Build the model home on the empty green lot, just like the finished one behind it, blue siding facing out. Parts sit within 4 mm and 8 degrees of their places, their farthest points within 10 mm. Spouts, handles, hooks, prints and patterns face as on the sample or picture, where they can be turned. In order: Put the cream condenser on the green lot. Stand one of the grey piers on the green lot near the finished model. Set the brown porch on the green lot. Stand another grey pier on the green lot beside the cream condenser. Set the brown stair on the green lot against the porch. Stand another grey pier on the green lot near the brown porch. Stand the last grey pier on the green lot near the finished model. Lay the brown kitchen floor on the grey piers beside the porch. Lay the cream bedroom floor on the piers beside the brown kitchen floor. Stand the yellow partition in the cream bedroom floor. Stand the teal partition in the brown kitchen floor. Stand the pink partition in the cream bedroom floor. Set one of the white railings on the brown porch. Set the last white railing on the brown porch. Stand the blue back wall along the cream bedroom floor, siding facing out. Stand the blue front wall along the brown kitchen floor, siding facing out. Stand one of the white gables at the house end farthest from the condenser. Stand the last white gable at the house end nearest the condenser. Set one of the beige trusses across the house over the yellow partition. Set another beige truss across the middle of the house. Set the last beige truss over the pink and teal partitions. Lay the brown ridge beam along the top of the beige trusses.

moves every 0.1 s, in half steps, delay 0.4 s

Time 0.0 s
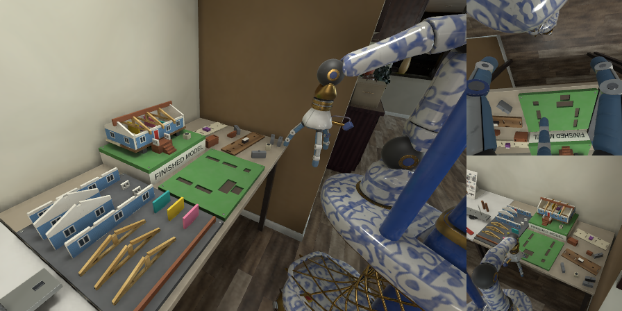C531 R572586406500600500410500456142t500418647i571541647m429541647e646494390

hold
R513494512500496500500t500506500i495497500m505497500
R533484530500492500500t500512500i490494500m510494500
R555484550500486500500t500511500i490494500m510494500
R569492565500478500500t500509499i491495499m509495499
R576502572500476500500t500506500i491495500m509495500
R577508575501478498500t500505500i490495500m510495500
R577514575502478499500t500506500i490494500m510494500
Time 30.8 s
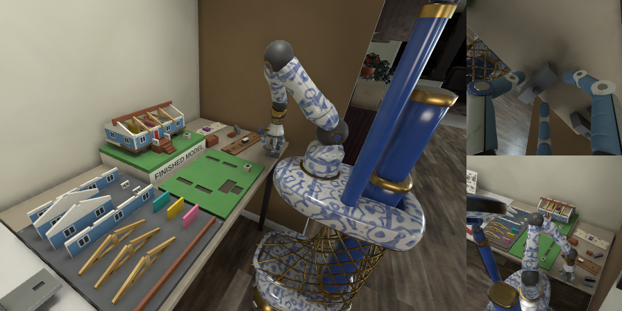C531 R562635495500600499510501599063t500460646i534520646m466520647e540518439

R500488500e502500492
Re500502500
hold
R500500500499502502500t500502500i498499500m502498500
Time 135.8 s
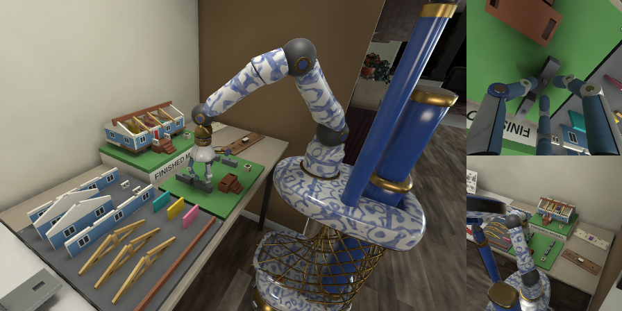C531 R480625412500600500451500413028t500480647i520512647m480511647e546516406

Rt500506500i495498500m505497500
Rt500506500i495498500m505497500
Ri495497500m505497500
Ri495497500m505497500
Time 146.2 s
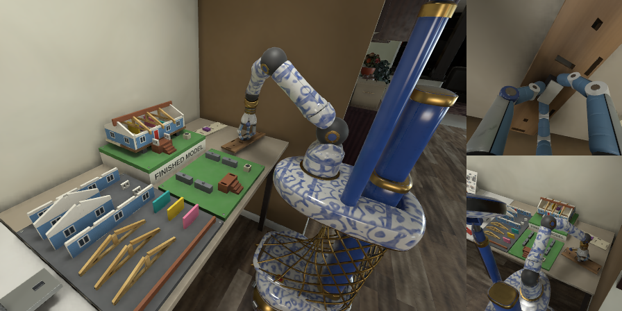C531 R530633524499600500421499562029t500494645i527515646m473515647e540524458

R488466474500524500500
R481462462500538500500e495484451
R479468455500546500500t500510494i481491492e492490446
R478476452500550500500e492492446
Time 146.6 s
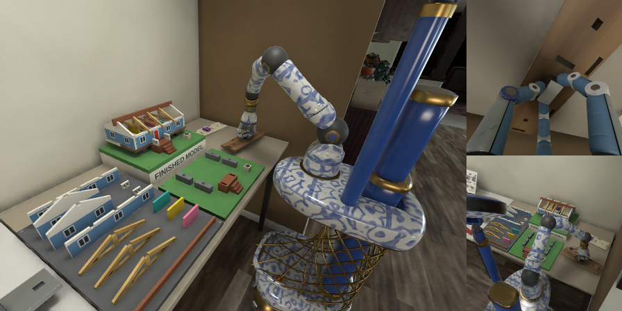C531 R530632524499600500421499562029t500494645i527515646m473515647e541523457

R478478452498554499500
R479482455498554499500
R478486452501554498500
R476488450501554498500
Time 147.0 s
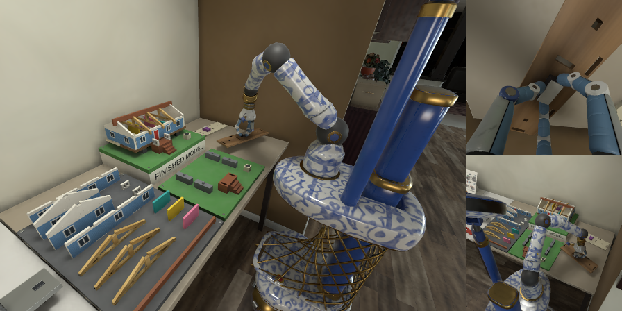C531 R526625517499600500439499579029t500494645i527515646m473515647e540520448

R476488450500554500500m520492492
R476488450500554500500e490508445
R475488446499554498500
R474490443499554498500
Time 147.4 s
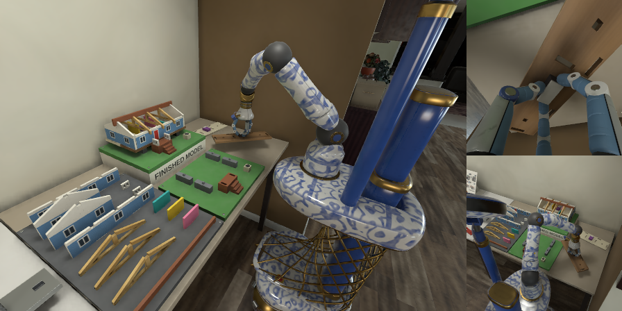C531 R522621506500600500475500597029t500494645i527515646m473514647e538519437

R474492443501554498500
R474492443500554500500
R473492441500554500500
R473494441501554498500e497520443
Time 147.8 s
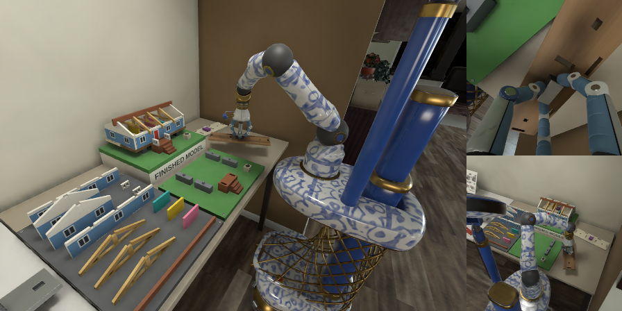C531 R516619494502600499519500598029t500494645i527515646m474515647e536521423

R472494443501554498500e497524443
R472496443501554498500e498524446
R474496443501554498500
R474498443501554498500t500509495i480492492m520491491
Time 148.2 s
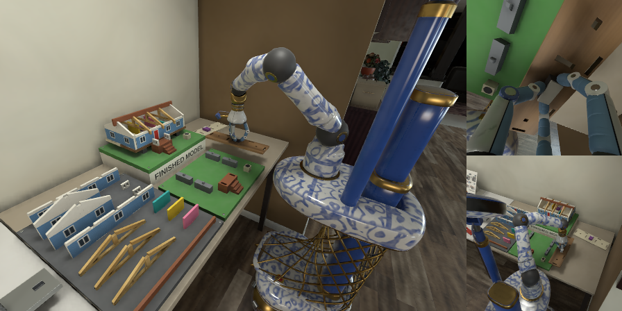C531 R511618483502600499551500586029t500494645i527515646m474515647e537523414

R474498443501554498500
R475498446501554498500
R475498448501554498500
R476500450500554500500e502528461
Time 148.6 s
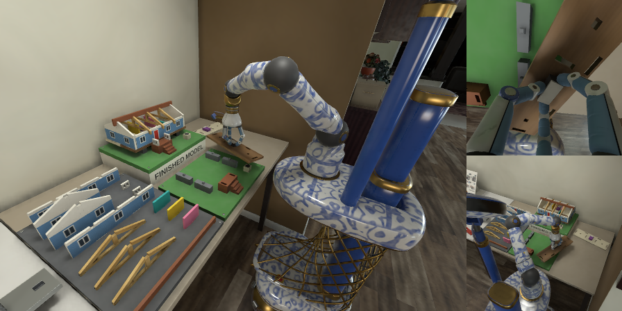C531 R505617471503600499581498559029t500494645i527515646m474515647e536528402

R476502450500554500500
R478502451501554498500
R478504451501554496500
R476506450501554498500
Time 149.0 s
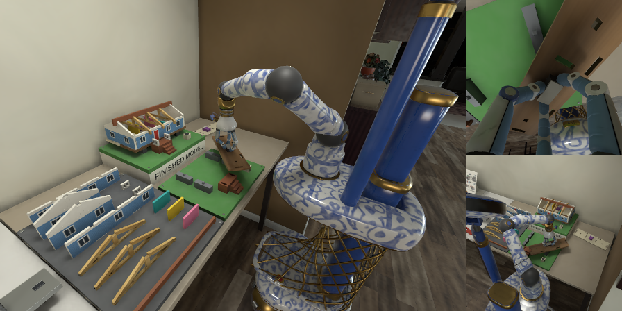C531 R500617459504600498597496523029t500494645i527515646m474515646e537532393

R475508448501550498500
R478512452501542498500e504530472
R482516460501530498500
R490512476500516500500
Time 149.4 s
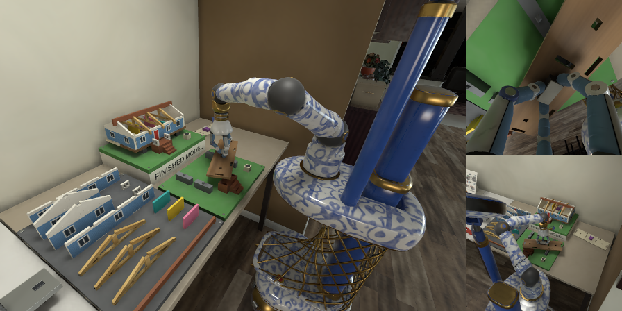C531 R495618448505600497599495484029t500494645i527515646m474515646e538538385

hold
hold
hold
hold
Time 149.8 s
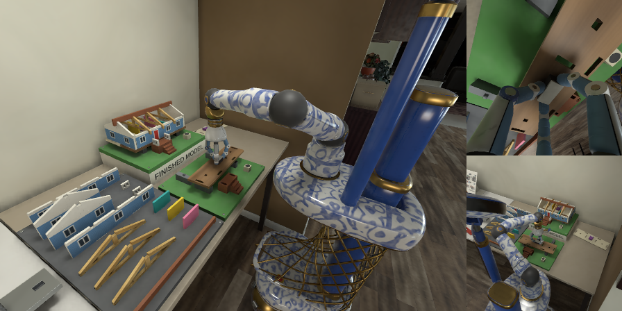C531 R490621438505600496589494455029t500493645i527515646m474515646e539544379

R500502500
R500508500
R499510502501500498500
R499510502t500509496
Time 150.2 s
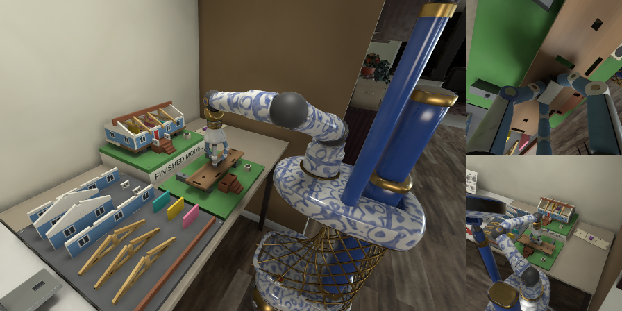C531 R490621437505600496588494453029t500494645i527515646m474515646e539544379

R500508500
R500508500
R500510500
R500510500
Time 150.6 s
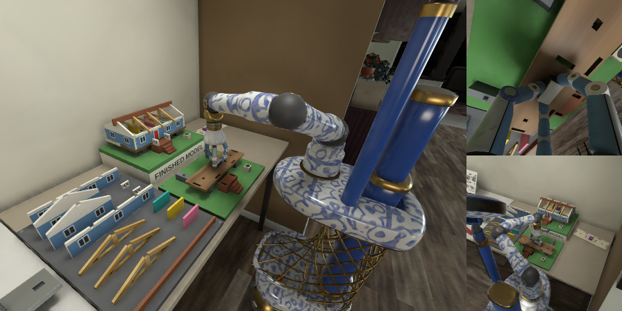C531 R490623437506600496588493453029t500494645i527515646m474515646e539545379

R500510500
R500508500
R500506500
hold
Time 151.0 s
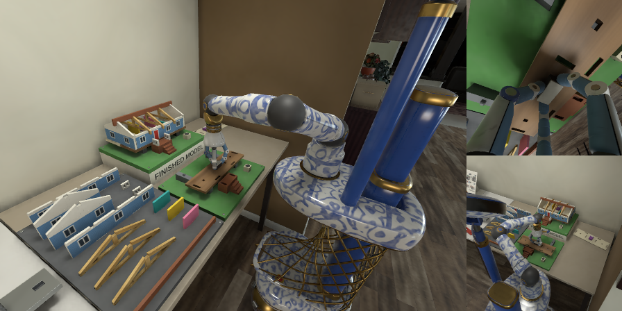C531 R490626437506600496588493453029t500493646i527515646m474514646e538546379

hold
Rt500505498i488495496m512495496
R500500500t500501500i499499500m501499500
Rt500499500i501500500m499500500
Rt500498500i501501500m499501500
Rt500498500i501501500m499501500
Rt500497500i502501500m498501500
Rt500488500i507504500m493504500
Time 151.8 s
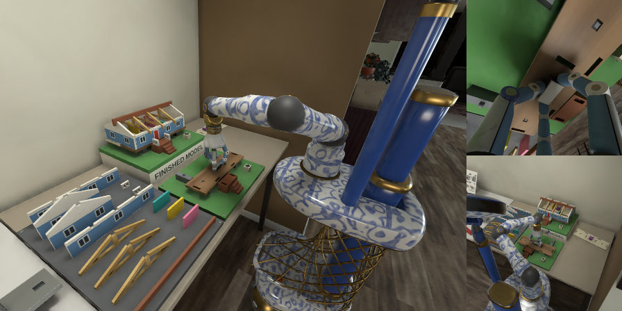C531 R490627437506600496588493453032t500493646i528516647m472515647e538547379

Rt500478501i511507500m489507500
Rt500474501i512507500m488508500
Rt500481500i507504500m493505500
Ri502501500m498502500
Ri498499500m502499500
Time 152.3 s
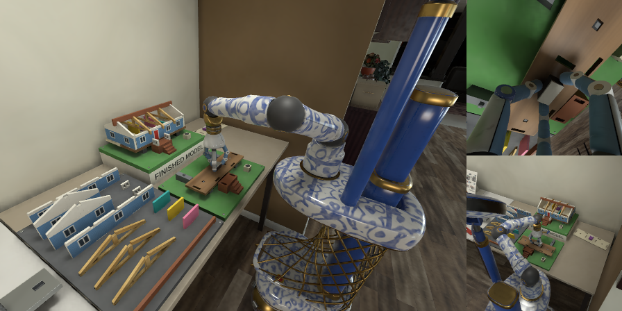C531 R490627437506600496588493453044t500485646i532518647m468518647e538547379

Ri497498500m503498500
Ri496498500m504498500
Ri496498500m504498500
Ri496498500m504497500
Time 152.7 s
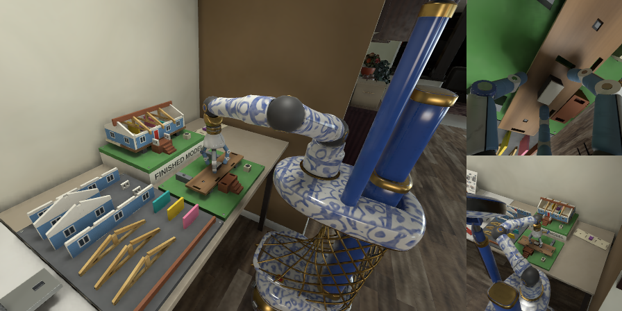C531 R490627437506600496588493453072t500462646i540523647m460523647e538547379

R502494501i496498500m504498500
R502480501
R500470500
R500468500
R502474501
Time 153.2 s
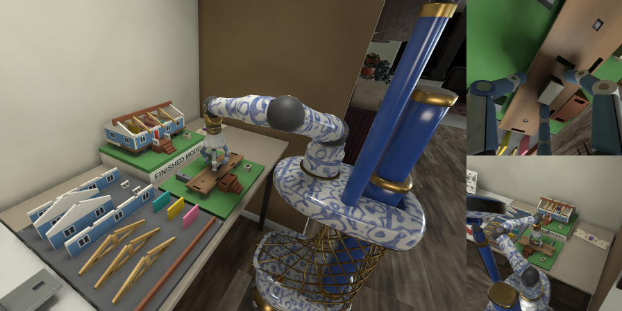C531 R490627437506600496588493453065t500462646i536521647m464521647e538547379

R502486501
Re498504499
hold
hold
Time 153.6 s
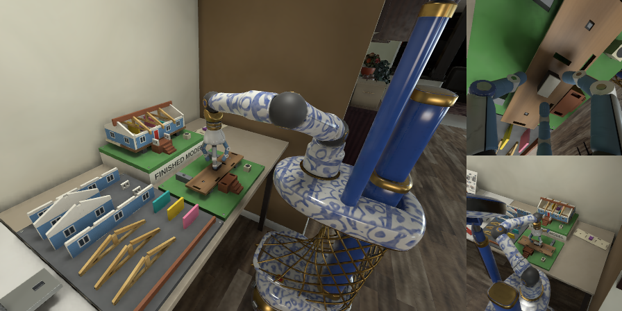C531 R490622437506600496588493453062t500462646i534520647m466520647e539544379

R500498500
R500486500e499488502
R500468500e499470502
R500454500e499458502
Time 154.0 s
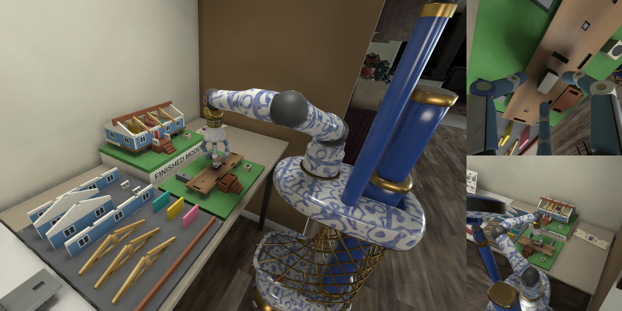C531 R490620437506600496588493453062t500462646i534520647m466520647e540544379

R500448500e501452502
R500454500e499456502
R500458500e500458500
R500468500e498464499
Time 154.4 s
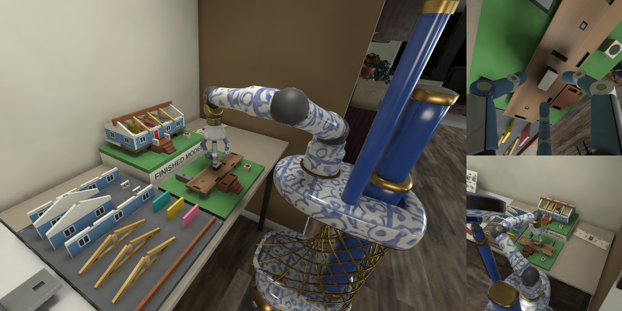C531 R490617437506600496588493453062t500462646i534520647m466520647e540541379

R502482501e496476499
hold
hold
hold
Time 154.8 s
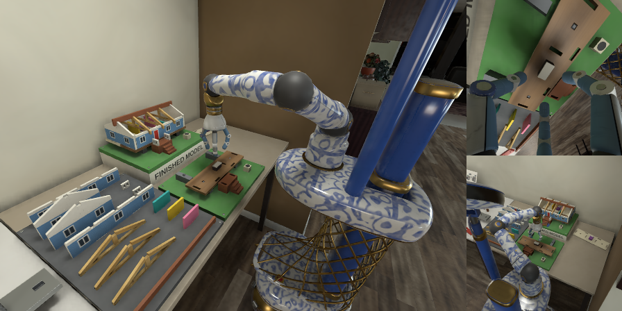C531 R490606437506600496588493453062t500462646i534520647m466520647e540531379

hold
R497490526500482500500t500499500
R495482550500460500500
R494484567498446499500
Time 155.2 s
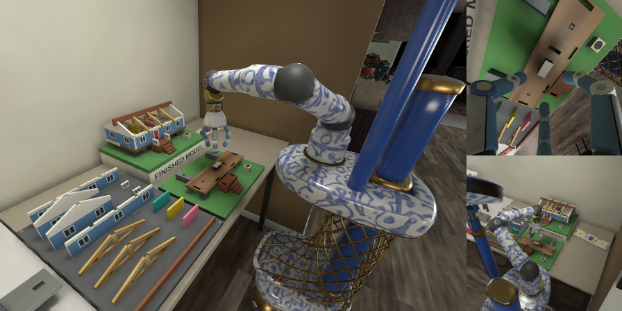C531 R490605437506600496588493453062t500462646i534520647m466520647e539528379

R495490573498436499500e473486553
R494494575500432500500
R494496575500430500500
R496500576500430500500
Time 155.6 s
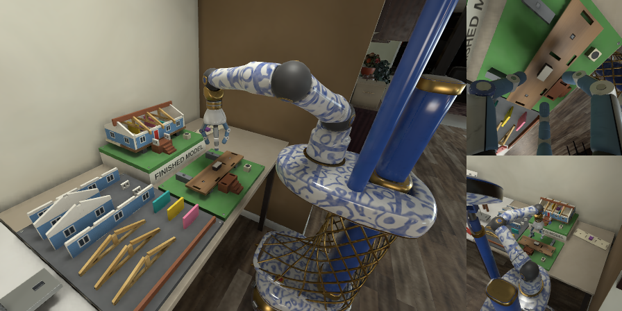C531 R490603442506600497593493465062t500461646i534520647m466520647e538526383

R495502579498430499500
R494504583498432499500e477498562
R493506587500430500500
R494508590499430502500
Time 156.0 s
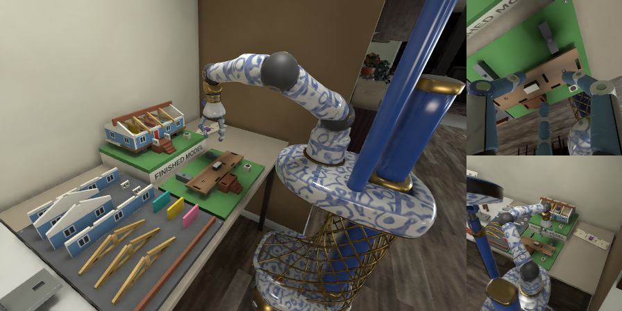C531 R488601458507600499599493513062t500461646i534520647m466520647e532523395

R494510590498432501500
R494512592498432501500
R493514593499430502500e487512577
R494516592499430502500
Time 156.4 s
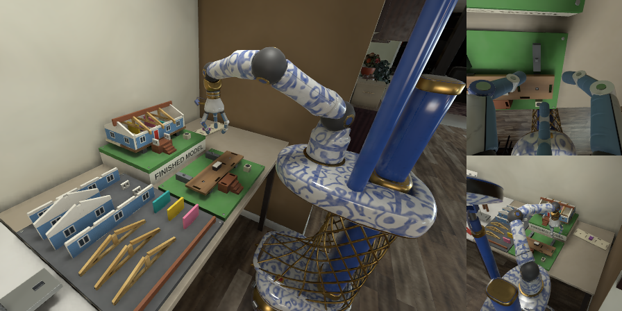C531 R487602475507600502580493560062t500461646i534520647m466520647e527522409

R494518590498430501500
R494520590498430501500
R493522585498432501500
R494526583499430502500
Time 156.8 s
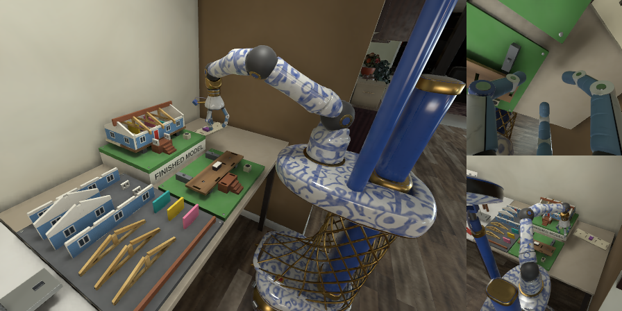C531 R485605495505600503541495591062t500461646i534520647m466520647e524523426

R494530581498430501500e508538579
R495532579497432503500e509544581
R495538578497432503500
R493552577497436503500
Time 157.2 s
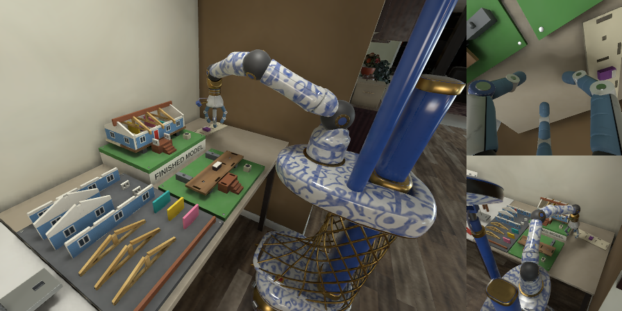C531 R484609514503600503491497600062t500461646i534520647m466520647e524527445

R494566575498442501500
R495568557499462502500
R497558534499482502500
R498534514499492502500
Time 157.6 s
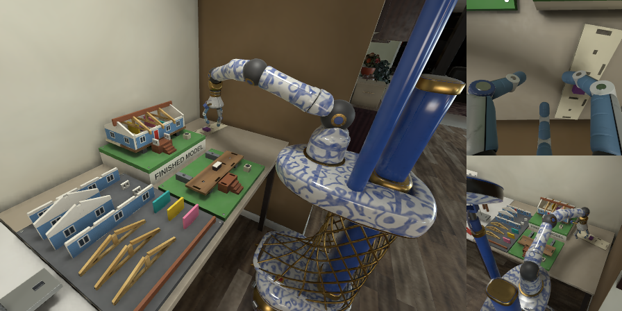C531 R482616531500600502444499583062t500461646i534520647m466520647e526537463

hold
hold
hold
hold
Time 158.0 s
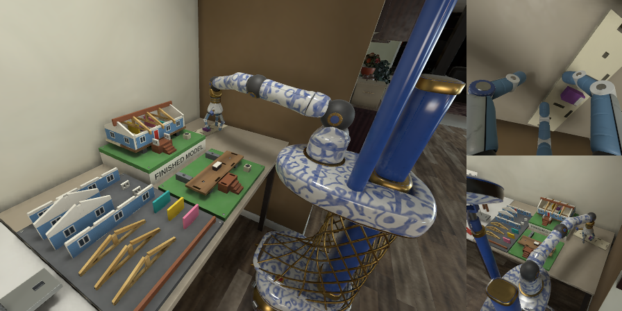C531 R482629543500600501422499563062t500461646i534520647m466520647e532554479

hold
B505498500
B514494501
B524489502
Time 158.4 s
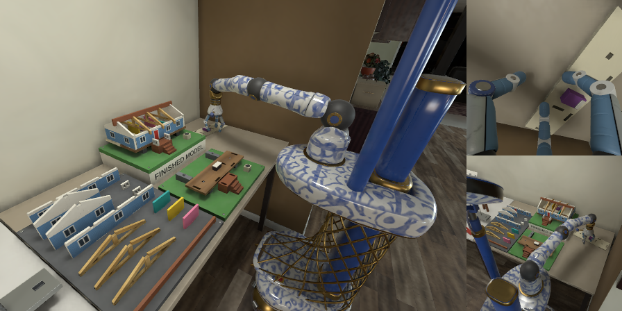C531 R481631544499600500421499561062t500461646i534520647m466520647e532555480

B530486502
B532486502
B530487502
B524490501
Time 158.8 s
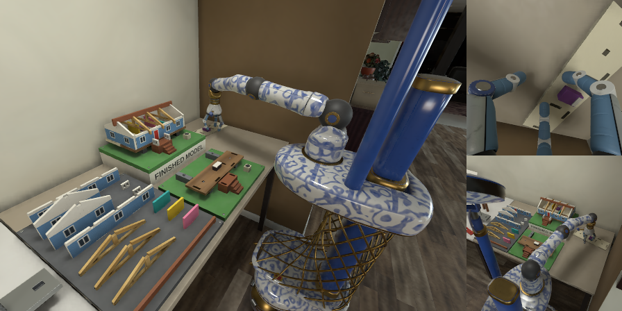C531 R479631546499600501421499561062t500461646i534520647m466520647e530555482

B515493501
hold
hold
hold
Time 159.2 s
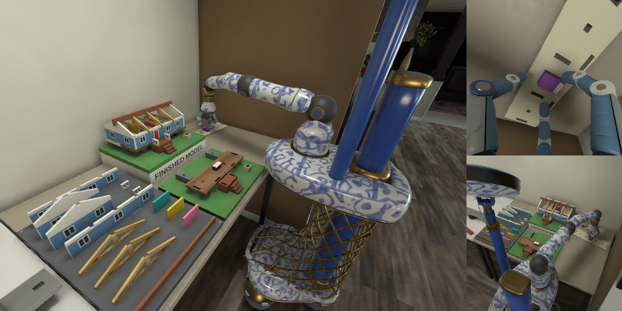C531 R469631557499600500421499561062t500461646i534520647m466520647e522555493

hold
hold
hold
R501516498t500501500i498499499m502499499
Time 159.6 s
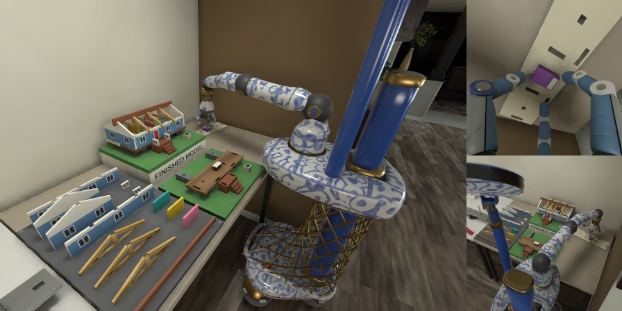C531 R468631559499600500421499561062t500461646i534520647m466520647e519555496

R501532496501502502500t500505500i495497499m505497499
R501536496i495497500m504497500
R501526498t500505500m503497500
R500516500t500502500i497498500m502498500
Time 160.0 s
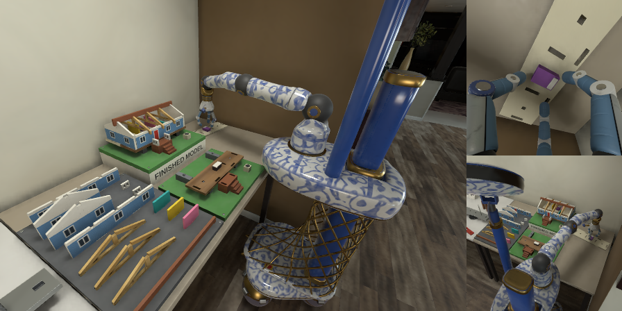C531 R468631559499600501421499561062t500461646i534520647m467520647e519555496

Rt500507498i491495497m509495497
R500500500t500501500i497498500m502499500
Ri502501501m499501501
Rt500500501i501500501m499501501
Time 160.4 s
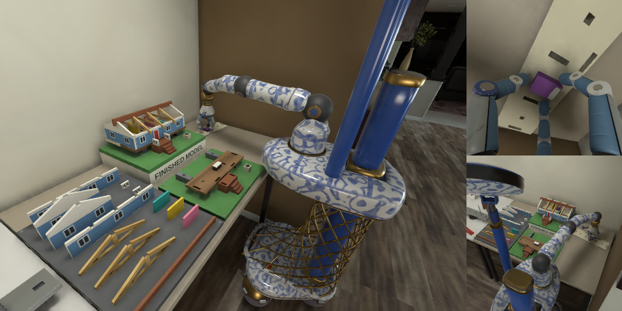C531 R468638558498600501421498562051t500466646i529517647m471517646e518557495

Rt500507501i495497501m506497501
Rt500511500i490494500m510494500
Rt500506500i496498500m504497500
Rt500503498i494497497m504498498
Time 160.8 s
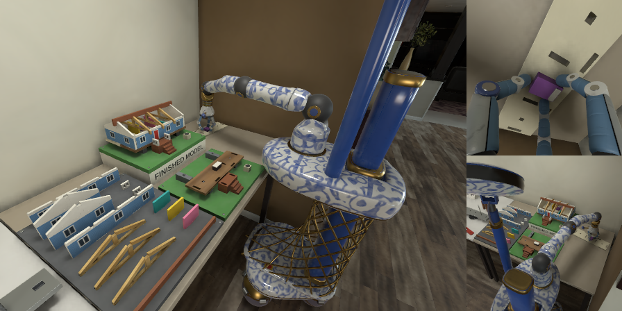C531 R468638558498600501421498561046t500468646i526515647m473515646e518557495

Rt500507496i489494494m510495495
Rt500508496i487493493m511494494
hold
Ri489494495
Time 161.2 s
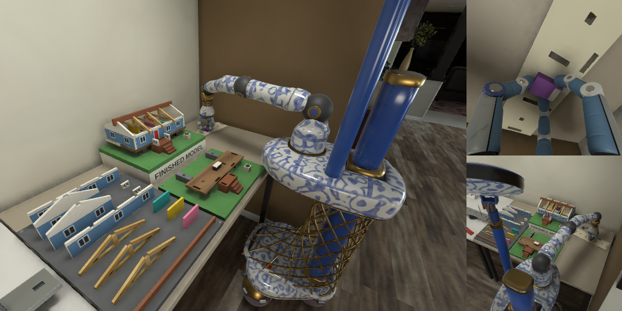C531 R468638558498600501421498561036t500474647i523513648m477513647e518557495

hold
hold
hold
hold
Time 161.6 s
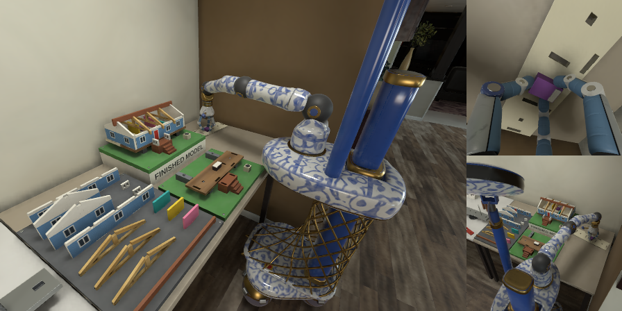C531 R468638558498600501421498561034t500475646i521512646m478512646e518557495

R500496500
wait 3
R502476499
R505452497500498500500
R515430490t500508497i488493495m512496496
R526418482500498500500
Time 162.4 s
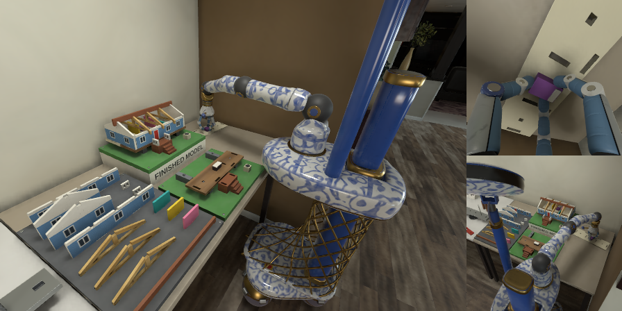C531 R468638558498600501421498561034t500475646i522512646m478512646e518557495

R542414474501494498500t500510496i487492494m514494494
R557420466499492498500t500511495i484491492m515493493e499404442
R567434458499492498500t500512495i483491492m516492492
R575446454499492498500m515492493
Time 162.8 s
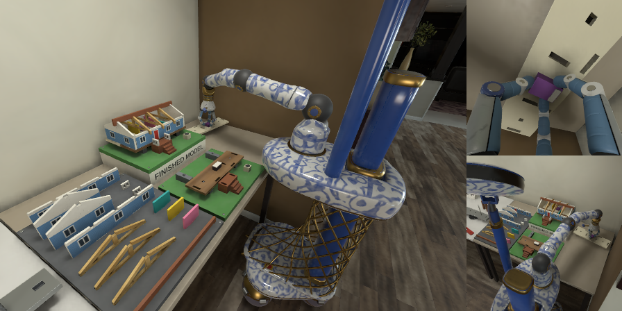C531 R470628557497600501421497561034t500475646i522512646m478512646e517549493

R582458450499492498500
R585468448499490498500
R585480448499490498500
R580494451499490498500e527446462
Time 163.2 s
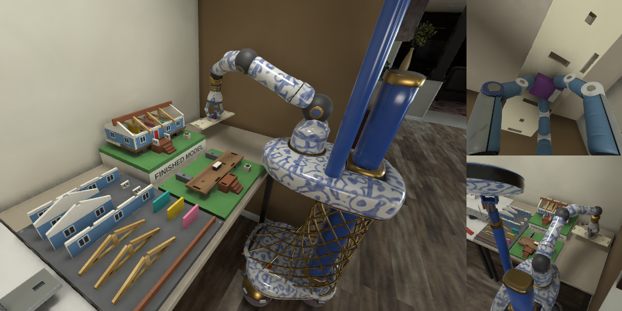C531 R482613550498600501417497556033t500475645i522512646m479512646e517529481

R565508460e518466472
R547516471499496498500
R525514486
hold
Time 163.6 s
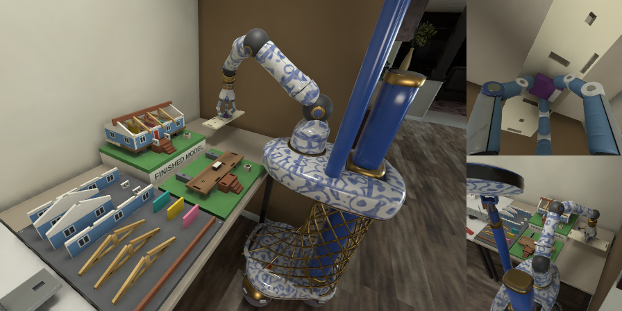C531 R499607539498600501414498550033t500475645i522512646m479512646e523511470

R502500499
hold
hold
B500503500
